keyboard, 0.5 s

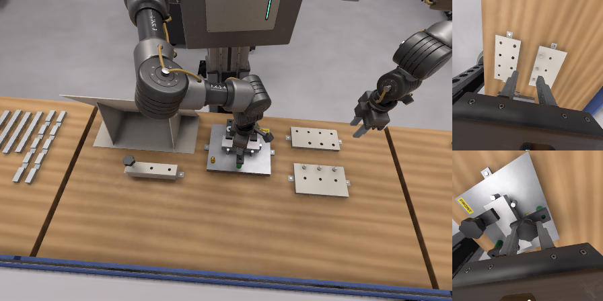R 79 745 424, 0 100 0, -29 0 -96, 36. L 452 630 435, 0 100 0, -7 0 -100, 38. Base. Camera 857, 3 88 48, 100 -3 0

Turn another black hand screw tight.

R> a1 e30 x10
